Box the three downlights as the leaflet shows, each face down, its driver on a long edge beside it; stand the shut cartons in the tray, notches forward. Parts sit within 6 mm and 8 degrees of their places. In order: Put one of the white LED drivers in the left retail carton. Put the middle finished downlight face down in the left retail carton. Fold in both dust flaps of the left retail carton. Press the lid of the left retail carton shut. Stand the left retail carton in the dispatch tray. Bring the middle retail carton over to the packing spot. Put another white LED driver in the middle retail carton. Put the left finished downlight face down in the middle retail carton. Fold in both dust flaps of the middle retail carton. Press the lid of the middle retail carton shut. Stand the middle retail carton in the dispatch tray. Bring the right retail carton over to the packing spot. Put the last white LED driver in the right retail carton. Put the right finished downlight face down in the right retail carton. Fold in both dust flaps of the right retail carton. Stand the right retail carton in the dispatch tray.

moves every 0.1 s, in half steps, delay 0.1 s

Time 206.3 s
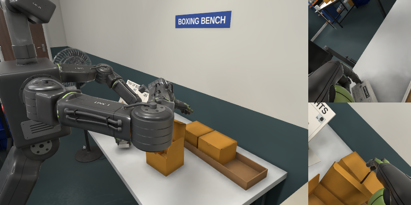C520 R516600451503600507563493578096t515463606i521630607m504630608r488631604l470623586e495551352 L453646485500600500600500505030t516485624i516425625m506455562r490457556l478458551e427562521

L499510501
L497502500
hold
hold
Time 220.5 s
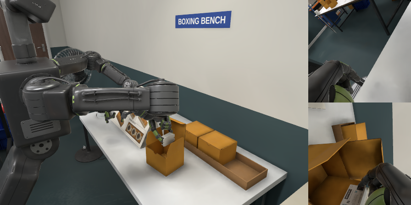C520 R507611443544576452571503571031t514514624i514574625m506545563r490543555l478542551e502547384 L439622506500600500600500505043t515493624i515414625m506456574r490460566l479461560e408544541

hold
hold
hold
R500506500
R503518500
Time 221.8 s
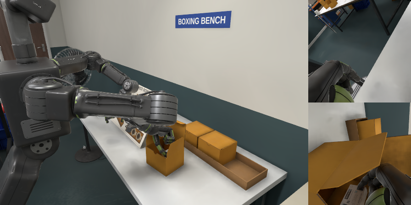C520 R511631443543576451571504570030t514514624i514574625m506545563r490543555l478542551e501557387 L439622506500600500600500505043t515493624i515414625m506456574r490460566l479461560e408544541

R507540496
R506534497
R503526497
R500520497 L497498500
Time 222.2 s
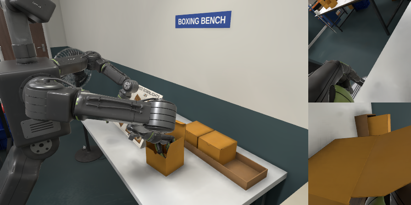C520 R513641442543576451571504570030t514514624i514574625m506545563r490543555l478542551e500563387 L439622506500600500600500505043t515493624i515414625m506456574r490460566l479461560e408544541

R500514497
R500506497
hold
hold
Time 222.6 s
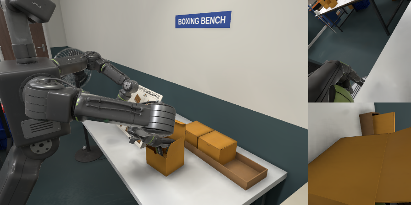C520 R514644442543576452571504570030t514514624i514574625m506545563r490543555l478542551e499564387 L439622506500600500600500505043t515493624i515414625m506456574r490460566l479461560e408544541

hold
hold
Rt501516498i503484497 Lt500507500i500494500
Rt500505500i501495500 Lt500515500i500485500
Rt500499500i500501500
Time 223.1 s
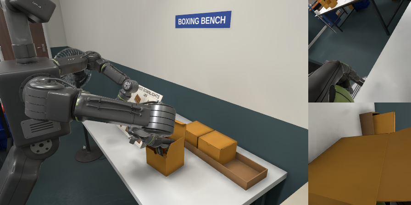C520 R514644442543576452571504570031t514514624i515575625m506545563r490543555l478542551e499564387 L439622506500600500600500505054t515500625i515406626m506456574r490460566l479461560e408544541

Rt500497500i499503500 Li500493499
Rt500495500i499505500
Rt500494500i500508500m500499505r500498504l501498504
Rt501498500m500498507l500499503
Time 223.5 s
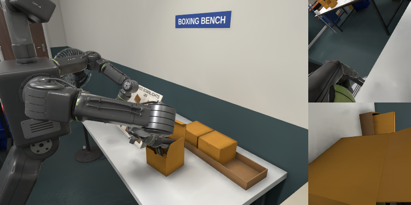C520 R514644442543576452571504570037t514510624i514579625m506545563r490543556l478542551e499564387 L439622506500600500600500505064t515508624i515402626m506456574r490460566l479461560e408544541

Rt501501500i501503500m500498508r500498507l501498505
Rm500500506r500500504l500499502 L497498503
R496490501m500501504r500500502l500500502e502488509 L491498516500492500500
R494480503r500500502l500500502e503486506 L481496536497480500500
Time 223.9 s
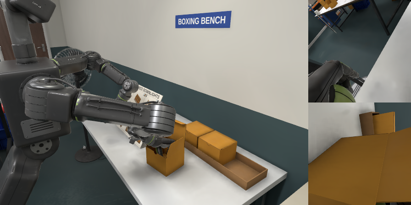C520 R514644442543576452571504570039t515509624i515584625m506543573r490541562l478540556e499563388 L438622508500600500600500507063t515508624i515402626m506456574r490460566l479461560e407544542

R493462504r500500502e504480499 L470494562496464498500
R487448504r500500502 L460494581495450497500
R483432505r500500502l501500502 L457494590495438497500
R479420503e502482496 L458494588493432498500e405502531
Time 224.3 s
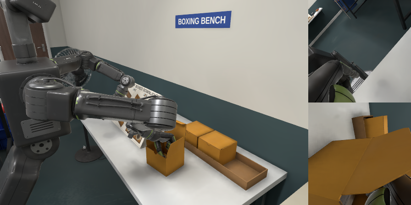C520 R512635443543576452571504570039t515509624i515584625m506544574r490541564l478540558e500560387 L432621522502600497593499536063t515508624i515402626m506456574r490460566l479461560e395543549

R480416502e506456497 L460494581495430497500e411500523
R482420498r500499501l500499501 L463494576496430496500e413502516
R487434498 L465494572495430494500e416504511
R492460497 L465496569495430494500
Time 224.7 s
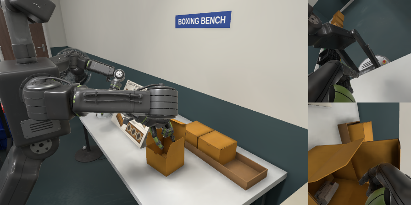C520 R508618443543576452571504570039t515509624i515584625m506544574r490540566l479539559e501551386 L424620540506600495562500579063t515508624i515402626m506456574r490460566l479461560e374544554

R496478498 L466494568497432494500
R497492497 L466494568499430493500
L467492565500430492500
L465492566500430492500
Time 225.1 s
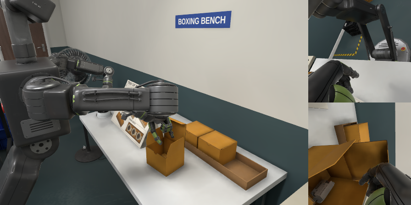C520 R507614443543576452571504570039t515509624i515584625m506544574r490540566l478539560e502548385 L416620557514599499506500600063t515508624i515402626m506456574r490460566l479461560e351546554

L466494568502432493500
L465494572502430493500
L463492576502430493500
L462492580503430495500
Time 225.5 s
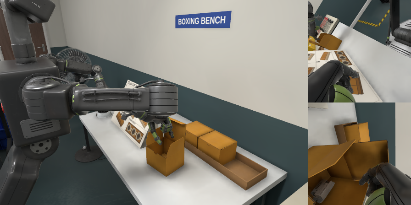C520 R507614443543576452571504570039t515509624i515584625m506544574r490540566l478539560e502548385 L409619574517598509454500589063t515508624i515402626m506456574r490460566l479461560e337547551

L461494583506436495500
L463492581506444495500
L469492565504458496500
L478496541503474497500
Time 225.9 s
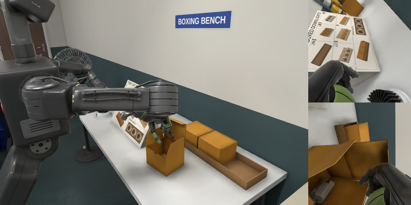C520 R507614443543576452571504570039t515509624i515584625m506544574r490540566l478539560e502548385 L401618592514597518422500562064t515508624i515402626m506456574r490460566l479461560e330547548

L489496518
L497496503
L500496497500500500500
hold
hold
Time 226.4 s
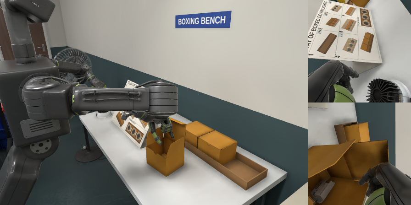C520 R507614443543576452571504570039t515509624i515584625m506544574r490540566l478539560e502548385 L399618595514597519419500558064t515508624i515402626m506456574r490460566l479461560e330547548

hold
R500498497
R502498496 L502496496
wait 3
L500506497
L500518497501500501500
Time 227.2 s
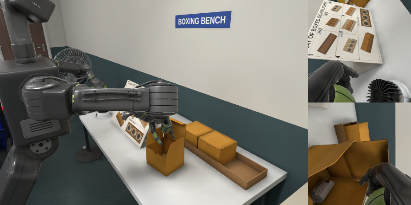C520 R507614443543576452571504570039t515509624i515584625m506544574r490540566l478539560e502548385 L400618594514597519419500558064t515508624i515401626m506456574r490460566l479461560e330547548

L499532496
L500542494
L502548496
L500548497500498500500
